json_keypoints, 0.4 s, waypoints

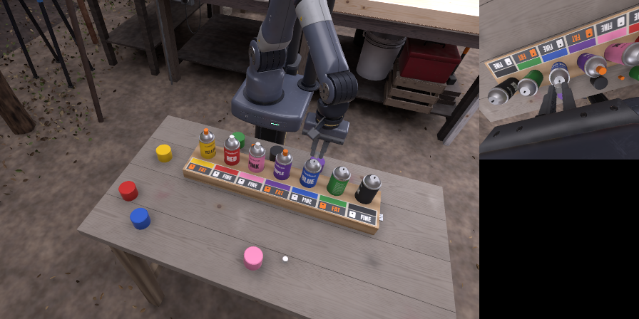R 382 267 180, 0 -1 -100, 1 -100 1, 14. Base. Camera 1019 262 820, -62 -23 -75, -37 93 2
{"arm": {"points": [382.4, 267.3, 299.9, 382.2, 283.5, 179.8, 382.5, 249.7, 180.0]}, "base": [0.0, 0.0, 0.000]}

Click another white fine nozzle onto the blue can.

{"arm": {"points": [383.7, 264.5, 299.5, 383.7, 277.8, 179.5, 383.8, 251.3, 179.5]}, "base": [-0.6, -0.4, 0.000]}
